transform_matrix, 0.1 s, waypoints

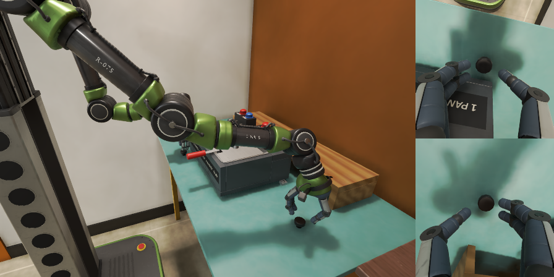R 671 -422 817, -4 7 -100, -50 86 8, 45, tips 0 -32 145, 12 31 147, -12 30 147. L 446 181 816, 1 -8 -100, -10 99 -8, 45, tips 0 32 145, 12 -31 146, -12 -31 146. Base. Camera 230 -802 1321, 30 85 -43, 94 -35 -3
right matrix: -0.866 -0.498 -0.043 0.671 -0.499 0.864 0.067 -0.422 0.004 0.080 -0.997 0.817; gripper: 0.045; thumb: 0.000 -0.032 0.145; index: 0.012 0.031 0.147; middle: -0.012 0.030 0.147
left matrix: -0.995 -0.103 0.006 0.446 -0.103 0.992 -0.076 0.181 0.002 -0.076 -0.997 0.816; gripper: 0.045; thumb: 0.000 0.032 0.145; index: 0.012 -0.031 0.146; middle: -0.012 -0.031 0.146
base: 0.000 0.000 0.000

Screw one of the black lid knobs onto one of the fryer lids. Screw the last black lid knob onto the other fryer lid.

right matrix: -0.868 -0.496 -0.038 0.671 -0.497 0.865 0.066 -0.422 0.000 0.076 -0.997 0.797; gripper: 0.037; thumb: 0.000 -0.027 0.145; index: 0.012 0.026 0.147; middle: -0.012 0.025 0.147
left matrix: -0.995 -0.103 0.006 0.446 -0.103 0.992 -0.077 0.181 0.002 -0.077 -0.997 0.796; gripper: 0.038; thumb: 0.000 0.027 0.145; index: 0.012 -0.027 0.146; middle: -0.012 -0.026 0.146
